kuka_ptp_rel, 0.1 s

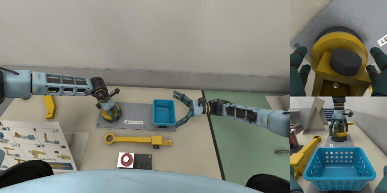R joints 58 50 -109 71 9 66 130, 423 -132 124, 0 99 -11, 100 0 0, 112, tips 18 -86 119, 19 88 118, -19 87 118, -19 -87 118. L joints 86 46 -124 101 -102 54 -70, 425 218 55, 0 0 -100, -65 -76 0, 107, tips 19 62 131, 19 -62 131, -19 -61 131, -19 62 131. Torso joints 851. Base. Head 3 57. Camera 124 3 687, 54 3 -84, 5 -100 0

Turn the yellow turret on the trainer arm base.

L: GRIP(84.0)
